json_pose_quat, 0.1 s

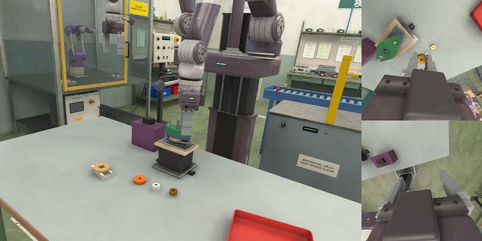R 325 -384 369, 0 -1 -100, 0 -100 1, 94. L 455 148 185, 0 -1 -100, 71 70 -1, 23. Base. Camera 1004 557 438, -75 -59 -31, -63 77 7
{"right": {"position": [0.325, -0.384, 0.369], "rotation": [0.004, 1.000, 0.000, 0.000], "gripper": 0.094}, "left": {"position": [0.455, 0.148, 0.185], "rotation": [0.002, 0.387, 0.922, -0.004], "gripper": 0.023}, "base": [0.000, 0.000, 0.000]}

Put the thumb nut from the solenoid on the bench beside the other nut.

{"left": {"position": [0.472, 0.185, 0.150], "rotation": [0.004, 0.421, 0.907, 0.001], "gripper": 0.013}}
